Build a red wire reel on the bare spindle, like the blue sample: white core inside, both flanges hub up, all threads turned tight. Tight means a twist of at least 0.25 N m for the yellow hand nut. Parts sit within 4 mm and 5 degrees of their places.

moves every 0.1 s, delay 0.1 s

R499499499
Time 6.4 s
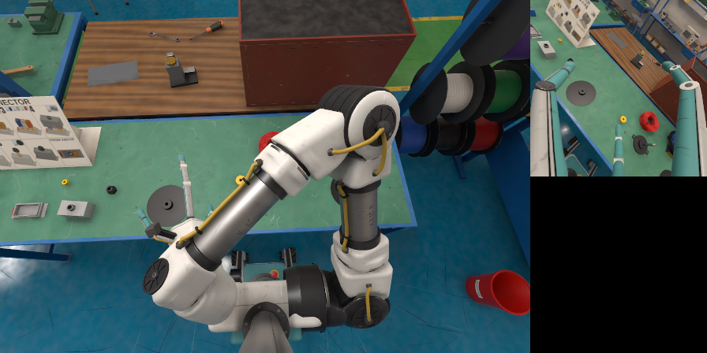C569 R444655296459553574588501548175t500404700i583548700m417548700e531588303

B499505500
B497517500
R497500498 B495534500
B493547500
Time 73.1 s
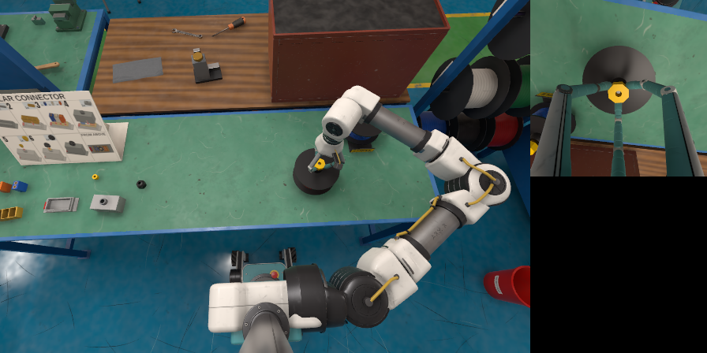C569 R546717341500600500407500536033t500479698i518511699m478512699e621650296

hold
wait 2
R498498500500498499500t500517495i476489491m525486491
R498498500500497499500t500501500i500500501m500500501
R498498500500493500500t500499500i501500500m499500500
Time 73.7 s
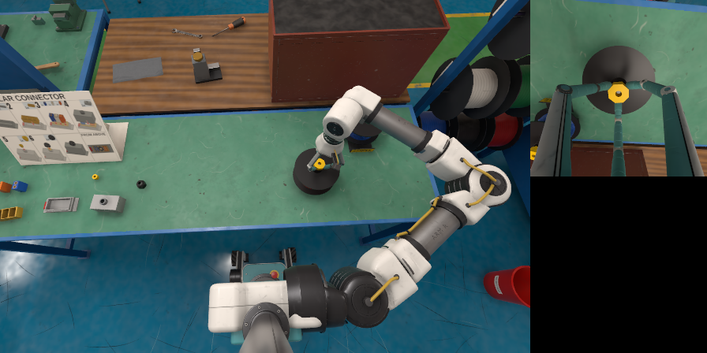C569 R546717341500600500408500540033t500479698i519512699m478512699e621650295

R499498500500486500500t500499500i501501500m499501500
R499499500500468500500t500499499i501501499m499501499
R499499499500450500500t500499500i502501500m499502500
R498499499500437500500t500494500i506503500m496503500e502502498
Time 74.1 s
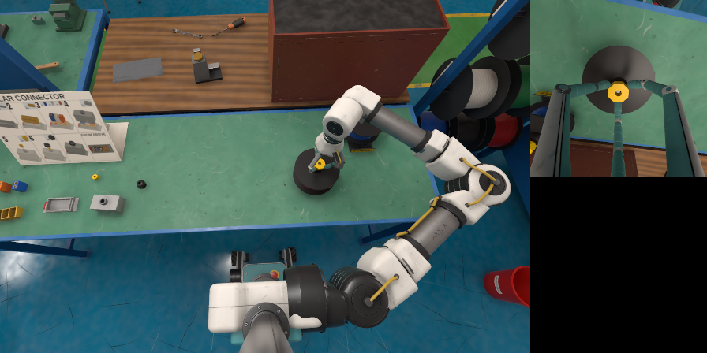C569 R546717341500600500403500526039t500475698i521513699m476513699e621650295

R499498499501432500500t500493501m497503500
R499498499501431500500t500495501
R499498499501430500500
R499499499500430499500i501500500e501501499
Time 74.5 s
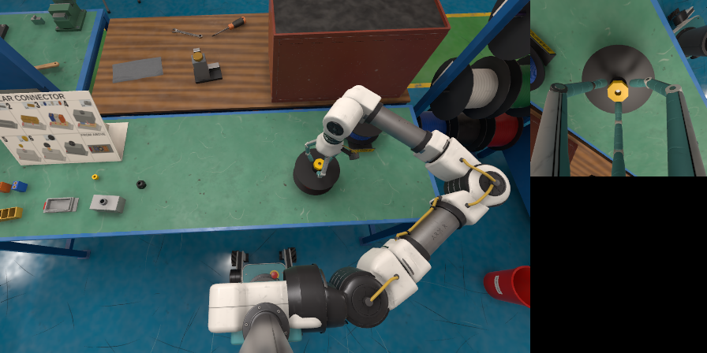C569 R546716341500600500412500453051t500468699i526516699m472516699e622651295

R499499499500430499500
R499499499500430499500
R499499498500431500500
R499499498500431500500e503503497
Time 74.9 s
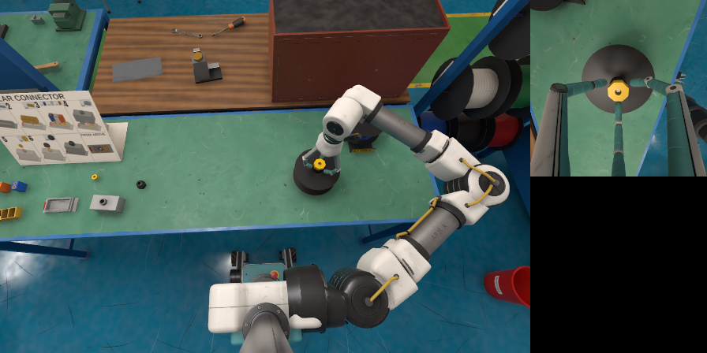C569 R546716341500600500474500403051t500468699i527516699m472516699e621651295

R499499499500431500500
R499498499500430500500
R499498499500430500500e501500498
R499499499501430500500
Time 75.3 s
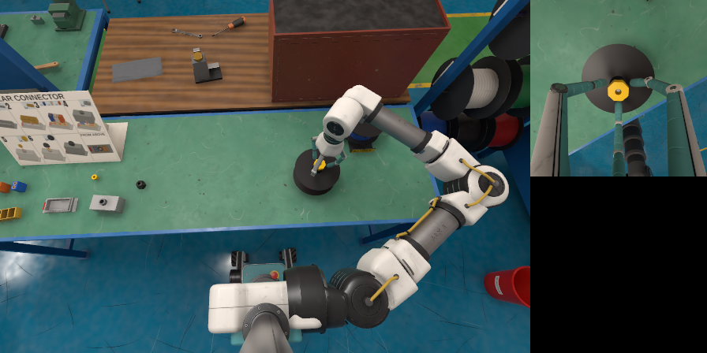C569 R546716341500600500552500415051t500468699i527516699m472516699e621651295

R499499499501430500500
R499499498501430500500
R499499499500431499500
R499499499500431499500
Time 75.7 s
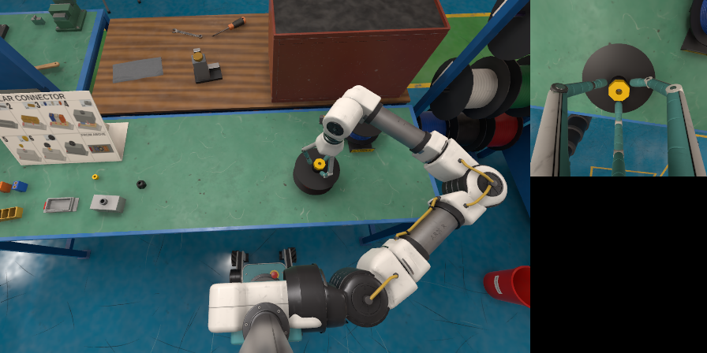C569 R546717341500600500598500480051t500468699i527516699m472516699e622652295

R499499499500430499500e501501499
R499499499500430500500
R499498499500430500500
R499498499500431500500
